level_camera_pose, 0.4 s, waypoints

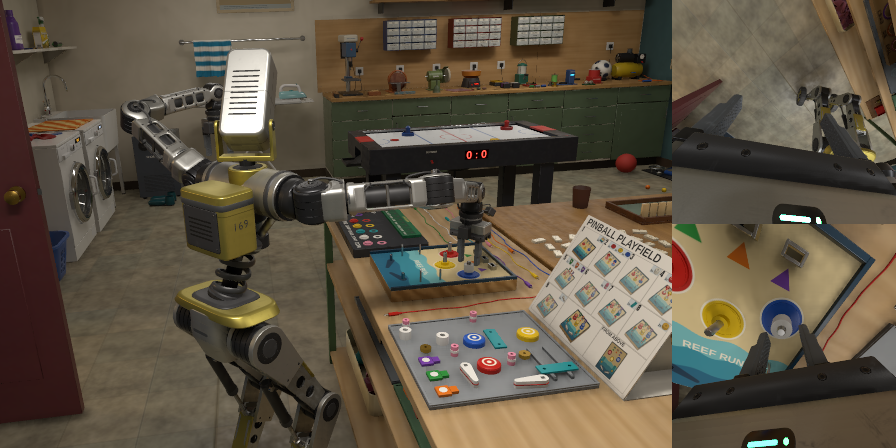R 375 657 1588, 0 100 0, 75 0 -66, 41. L -414 389 1955, 0 100 0, 76 0 -66, 110. Base. Camera 748, -1 32 95, 100 3 0
R594664647500600500575500434041 L397597739500600500576500434110 B500500500

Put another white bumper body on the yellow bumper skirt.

R586660629500600500575500434041
